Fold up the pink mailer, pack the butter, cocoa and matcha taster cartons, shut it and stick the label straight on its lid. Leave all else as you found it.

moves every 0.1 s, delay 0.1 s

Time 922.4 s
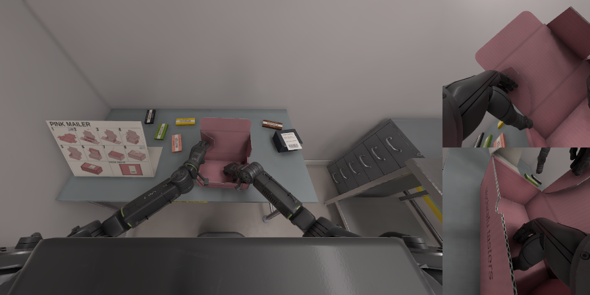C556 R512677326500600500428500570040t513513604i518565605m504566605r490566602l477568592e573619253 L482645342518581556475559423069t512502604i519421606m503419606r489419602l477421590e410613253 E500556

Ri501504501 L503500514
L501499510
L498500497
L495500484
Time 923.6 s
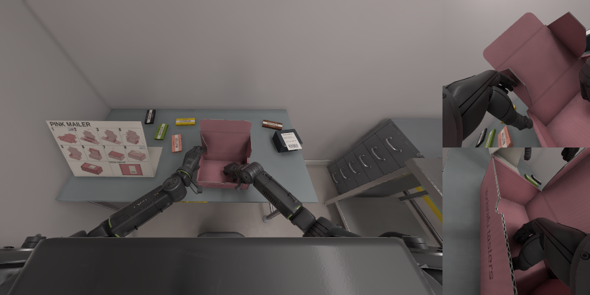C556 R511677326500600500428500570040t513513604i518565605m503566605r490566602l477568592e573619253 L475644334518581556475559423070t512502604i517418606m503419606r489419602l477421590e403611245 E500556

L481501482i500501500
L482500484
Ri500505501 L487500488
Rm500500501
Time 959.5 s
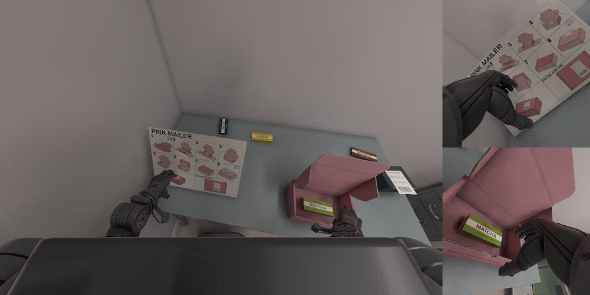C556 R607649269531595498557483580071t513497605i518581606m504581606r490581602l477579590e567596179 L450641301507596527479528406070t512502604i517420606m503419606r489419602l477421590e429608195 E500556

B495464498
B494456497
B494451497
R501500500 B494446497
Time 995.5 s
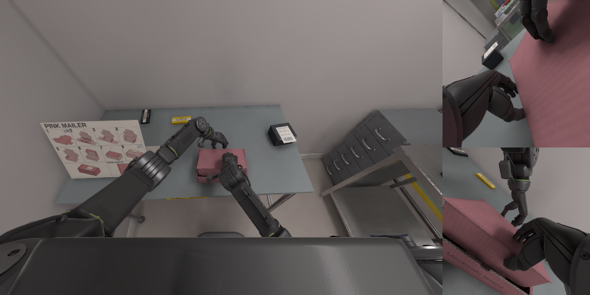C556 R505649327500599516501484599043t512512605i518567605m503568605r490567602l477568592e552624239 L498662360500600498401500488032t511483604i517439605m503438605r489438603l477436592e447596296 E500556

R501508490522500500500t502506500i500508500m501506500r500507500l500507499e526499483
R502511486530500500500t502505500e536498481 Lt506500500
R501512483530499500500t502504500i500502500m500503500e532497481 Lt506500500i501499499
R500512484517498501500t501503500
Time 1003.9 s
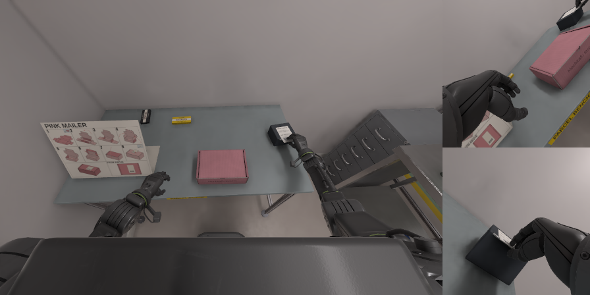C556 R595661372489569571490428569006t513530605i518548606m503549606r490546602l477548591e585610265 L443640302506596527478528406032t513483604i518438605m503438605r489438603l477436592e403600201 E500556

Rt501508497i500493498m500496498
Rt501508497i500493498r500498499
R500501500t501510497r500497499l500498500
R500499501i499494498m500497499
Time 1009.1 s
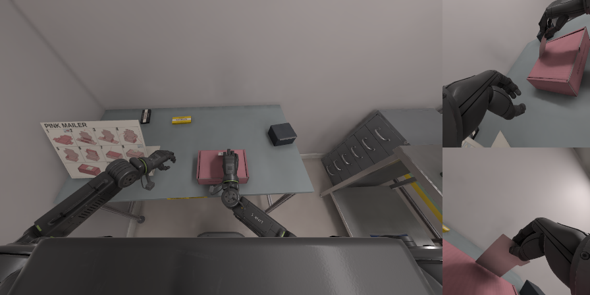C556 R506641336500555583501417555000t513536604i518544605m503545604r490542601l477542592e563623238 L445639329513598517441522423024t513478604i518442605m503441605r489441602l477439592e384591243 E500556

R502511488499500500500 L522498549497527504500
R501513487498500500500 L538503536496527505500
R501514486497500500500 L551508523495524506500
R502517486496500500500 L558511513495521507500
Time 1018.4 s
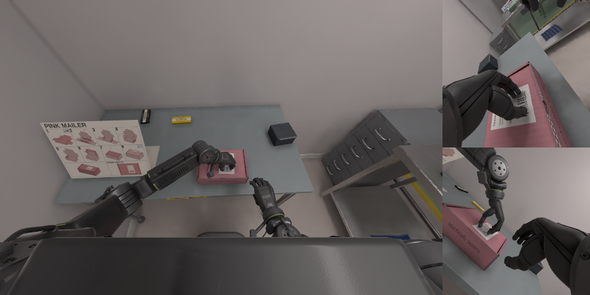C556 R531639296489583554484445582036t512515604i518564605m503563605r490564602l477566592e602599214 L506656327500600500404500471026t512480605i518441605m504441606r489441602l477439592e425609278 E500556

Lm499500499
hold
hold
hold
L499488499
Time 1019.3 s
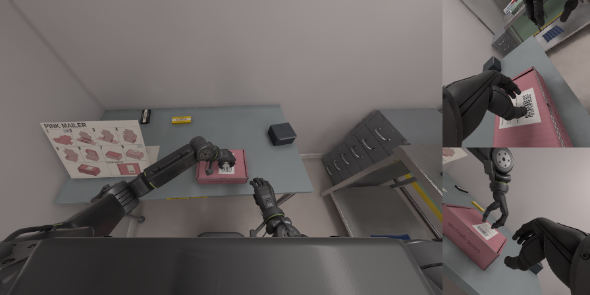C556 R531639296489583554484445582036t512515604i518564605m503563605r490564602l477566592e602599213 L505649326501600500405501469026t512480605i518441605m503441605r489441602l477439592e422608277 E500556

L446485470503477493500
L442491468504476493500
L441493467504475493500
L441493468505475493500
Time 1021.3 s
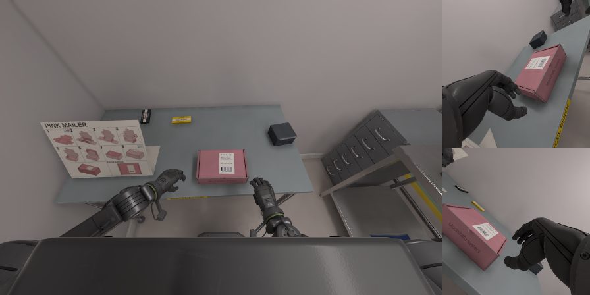C556 R531639296489583554484445582036t512515604i518564605m503563605r490564602l477566592e603600214 L458639303513597521450524417026t512480605i518441605m503441605r489441602l477439592e385592225 E500556

hold
hold
hold
hold
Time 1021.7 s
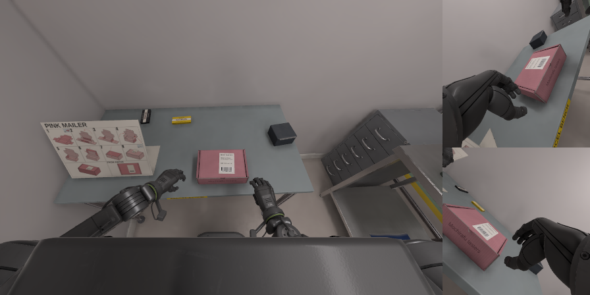C556 R531639296489583554484445582036t512515604i518564605m503563605r490564602l477566592e603600214 L458639303513597521450524417026t512480605i518441605m503441605r489441602l477439592e385592225 E500556

done
